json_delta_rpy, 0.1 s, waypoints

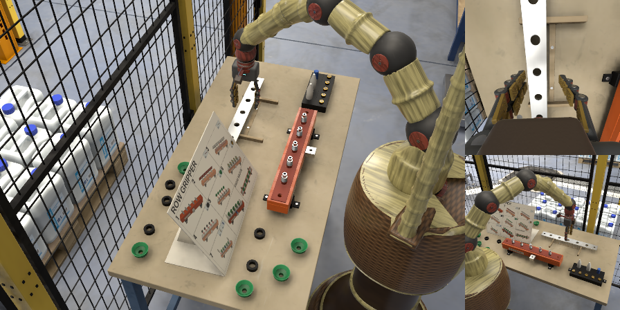R 732 -118 904, 0 0 -100, -94 -35 0, 68. Base. Camera -142 1054 2136, 44 -54 -72, -79 -61 -2

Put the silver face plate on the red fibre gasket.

{"arm": {"position": {"x": 5.7, "y": -3.3, "z": -1.9}, "rotation": {"roll": -0.2, "pitch": -0.6, "yaw": 0.0}}, "base": {"forward": 0.1, "left": 0.7, "turn_left": 0.0}}
